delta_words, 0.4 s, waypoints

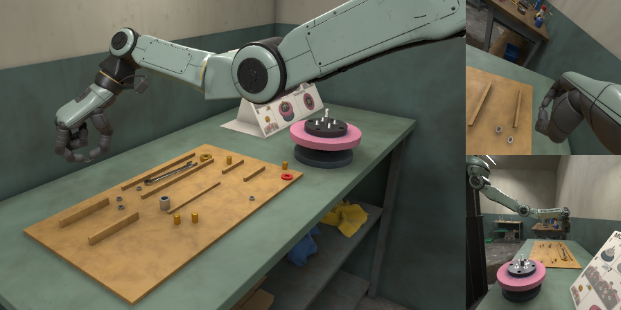R -321 374 808, -2 100 -1, -88 -2 -48, 0, tips 22 41 129, 24 68 131, 8 52 81, -13 50 72. Base. Camera 493, 0 41 91, 100 0 0

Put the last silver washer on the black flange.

R right 81 up 12 away 35 cw 25 open 1t501504498i501495497m500501499r500501499 B500500500
